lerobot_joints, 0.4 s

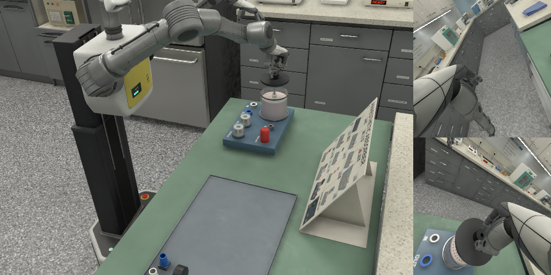R joints 123 25 -109 91 114 -26 23, 634 182 228, -1 0 -100, 49 87 0, 13, tips 15 31 134, 17 71 135, 7 48 68, -11 47 60. L joints -4 80 37 132 73 -100 50, 443 540 274, -1 -1 -100, -93 -36 1, 104, tips 9 10 133, 25 -112 135, 7 -113 135, -11 -113 131. Torso joints 697. Base. Camera 888 -1304 954, -29 77 -56, 95 31 -7
{"right_j1.pos": 123.4, "right_j2.pos": 24.9, "right_j3.pos": -108.6, "right_j4.pos": 90.6, "right_j5.pos": 113.9, "right_j6.pos": -26.1, "right_j7.pos": 23.0, "right_grip.pos": 12, "right_thumb_x.pos": 15.3, "right_thumb_y.pos": 30.6, "right_thumb_z.pos": 134.2, "right_index_x.pos": 16.8, "right_index_y.pos": 70.7, "right_index_z.pos": 135.4, "right_middle_x.pos": 7.1, "right_middle_y.pos": 48.3, "right_middle_z.pos": 67.8, "right_ring_x.pos": -10.6, "right_ring_y.pos": 46.9, "right_ring_z.pos": 60.1, "left_j1.pos": -4.5, "left_j2.pos": 79.6, "left_j3.pos": 37.3, "left_j4.pos": 131.9, "left_j5.pos": 72.6, "left_j6.pos": -100.0, "left_j7.pos": 50.3, "left_grip.pos": 100, "left_thumb_x.pos": 8.8, "left_thumb_y.pos": 9.9, "left_thumb_z.pos": 133.1, "left_index_x.pos": 24.9, "left_index_y.pos": -112.5, "left_index_z.pos": 134.8, "left_middle_x.pos": 6.5, "left_middle_y.pos": -112.6, "left_middle_z.pos": 135.3, "left_ring_x.pos": -11.4, "left_ring_y.pos": -113.2, "left_ring_z.pos": 131.3, "t1.pos": 697.5, "forward.pos": 0.0, "left.pos": 0.0, "turn_left.pos": 0.0}

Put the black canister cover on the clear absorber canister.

{"right_j1.pos": 123.0, "right_j2.pos": 24.6, "right_j3.pos": -109.0, "right_j4.pos": 90.6, "right_j5.pos": 113.4, "right_j6.pos": -25.5, "right_j7.pos": 23.4, "right_grip.pos": 0, "right_thumb_x.pos": 15.3, "right_thumb_y.pos": 47.6, "right_thumb_z.pos": 129.2, "right_index_x.pos": 18.5, "right_index_y.pos": 54.1, "right_index_z.pos": 130.5, "right_middle_x.pos": 7.1, "right_middle_y.pos": 47.8, "right_middle_z.pos": 68.2, "right_ring_x.pos": -10.6, "right_ring_y.pos": 46.3, "right_ring_z.pos": 60.2, "left_j1.pos": -4.5, "left_j2.pos": 79.6, "left_j3.pos": 37.3, "left_j4.pos": 131.9, "left_j5.pos": 72.6, "left_j6.pos": -100.0, "left_j7.pos": 50.2, "left_grip.pos": 100, "left_thumb_x.pos": 8.8, "left_thumb_y.pos": 9.9, "left_thumb_z.pos": 133.1, "left_index_x.pos": 24.9, "left_index_y.pos": -112.5, "left_index_z.pos": 134.8, "left_middle_x.pos": 6.5, "left_middle_y.pos": -112.6, "left_middle_z.pos": 135.3, "left_ring_x.pos": -11.4, "left_ring_y.pos": -113.2, "left_ring_z.pos": 131.3, "t1.pos": 697.5, "forward.pos": 0.0, "left.pos": 0.0, "turn_left.pos": 0.0}
